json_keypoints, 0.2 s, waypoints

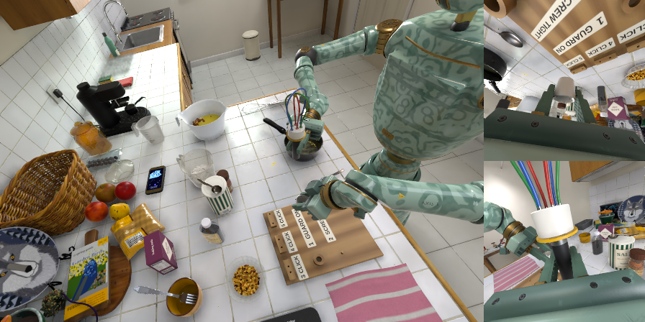R 608 72 225, 73 68 -5, 68 -73 0, 23. L 653 212 153, 35 -50 -79, 83 56 1, 36. Base. Camera 827 502 736, -8 -66 -75, -94 29 -16
{"right": {"points": [520.7, -10.0, 230.6, 593.8, 87.3, 224.9, 622.9, 56.2, 225.0]}, "left": {"points": [611.1, 272.2, 247.4, 676.2, 227.6, 152.8, 629.5, 196.0, 152.3]}, "base": [0.0, 0.0, 0.000]}

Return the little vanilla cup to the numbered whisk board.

{"right": {"points": [477.4, 16.9, 214.7, 554.9, 108.6, 204.8, 569.0, 94.4, 204.8]}, "left": {"points": [616.8, 269.3, 194.9, 680.3, 224.0, 100.0, 637.7, 194.5, 99.8]}, "base": [0.0, 0.2, 0.000]}
